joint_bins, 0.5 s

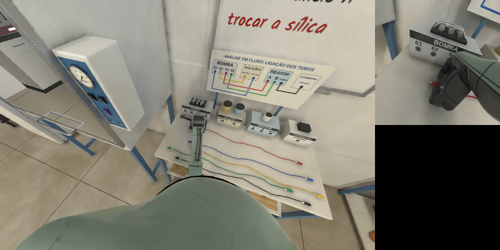R joints -14 15 100 -1 -75 28, 668 186 11, 4 30 -95, 99 -14 0, 12, tips 22 34 129, 24 79 130, 8 52 90, -13 48 80. Torso joints 583. Base. Camera 101 25 756, 58 21 -79, 34 -94 0

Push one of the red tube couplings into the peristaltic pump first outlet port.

129 127 118 128 138 127 12 128 131 128 128 123 128 128 128 128 128 128 128 128 128 128 128
